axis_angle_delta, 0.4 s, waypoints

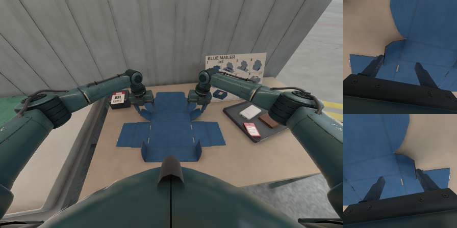R 572 -134 75, -1 13 -99, 1 -99 -13, 81. L 568 138 76, 0 -13 -99, 1 -99 13, 81. Base. Head 0 47. Camera 107 0 538, 68 0 -73, 0 -100 0

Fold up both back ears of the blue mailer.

right position: -0.2 5.8 1.0; rotation: 1.00 0.05 0.07 8.3; gripper: 4.2
left position: 0.0 -5.7 1.1; rotation: -1.00 -0.02 -0.02 8.2; gripper: 4.2
base: 0.0 0.0 0.0
